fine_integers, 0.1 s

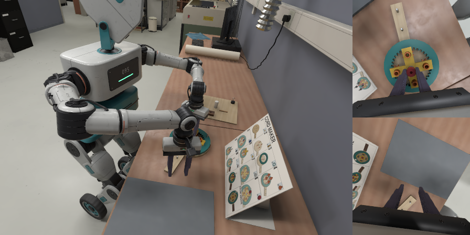R 517 -175 111, 0 0 -100, -83 -56 0, 52. L 451 120 68, 0 0 -100, -100 9 0, 30. Base. Camera 690 -639 730, -32 74 -59, 89 45 8
51676,-17496,11090,27728,-14721,-60,5171,45130,11970,6844,-21149,23184,-34,2975,0,0,0

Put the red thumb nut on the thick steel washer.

51672,-17486,11058,27729,-14720,-60,5171,45130,11971,6744,-18831,25106,-39,2013,8,4,-3
